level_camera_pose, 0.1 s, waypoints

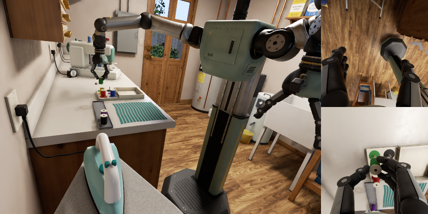R -361 278 1066, 2 100 0, 90 -1 44, 24, tips 0 -19 145, 23 13 146, 0 22 147, -23 13 146. L 358 169 382, 0 100 0, -54 0 84, 126, tips 0 76 145, 23 -74 147, 0 -74 147, -23 -74 147. Base. Camera 391, 5 38 92, 99 -12 0
R410569516502600500590499544024t500500500i500500500m500500500r500500500 L589542345500600500446500584126t500500500i500500500m500500500r500500500 B500500500

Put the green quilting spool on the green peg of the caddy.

R409572516502600500590498544010t500507498m500489497
